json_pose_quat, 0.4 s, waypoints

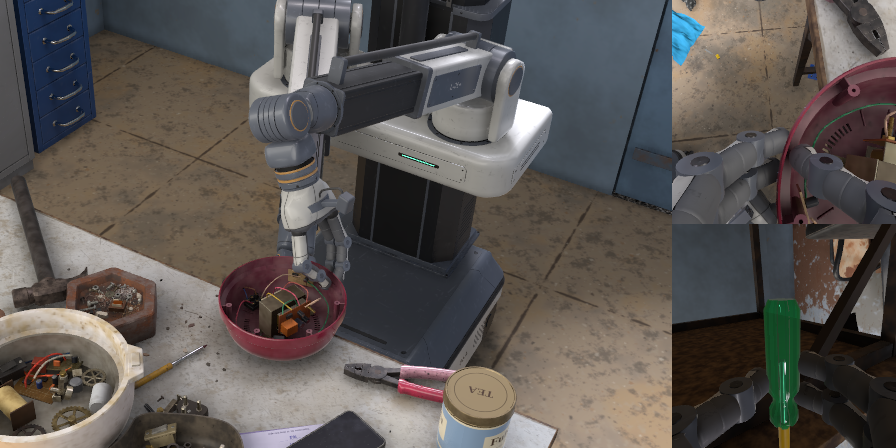R 726 198 666, 82 57 2, -57 82 0, 14, tips 0 -17 145, 12 15 146, -12 13 145. L 691 213 836, 7 42 -91, 99 -16 0, 0, tips 0 12 144, 12 -3 146, -12 -7 146. Camera 1684 701 1753, -72 -35 -60, -48 88 6
{"right": {"position": [0.726, 0.198, 0.666], "rotation": [0.681, -0.209, 0.670, 0.210], "gripper": 0.014, "thumb": [0.000, -0.017, 0.145], "index": [0.012, 0.015, 0.146], "middle": [-0.012, 0.013, 0.145]}, "left": {"position": [0.691, 0.213, 0.836], "rotation": [0.139, -0.744, -0.632, -0.167], "gripper": 0.000, "thumb": [0.000, 0.012, 0.144], "index": [0.012, -0.003, 0.146], "middle": [-0.012, -0.007, 0.146]}}

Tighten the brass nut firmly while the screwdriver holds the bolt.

{"right": {"position": [0.725, 0.195, 0.668], "rotation": [0.683, -0.206, 0.671, 0.201], "gripper": 0.000, "thumb": [0.000, 0.005, 0.135], "index": [0.012, -0.003, 0.137], "middle": [-0.012, 0.001, 0.140]}, "left": {"position": [0.692, 0.213, 0.836], "rotation": [0.139, -0.743, -0.633, -0.166], "thumb": [0.000, -0.004, 0.137], "index": [0.012, 0.013, 0.137], "middle": [-0.012, 0.012, 0.136]}}
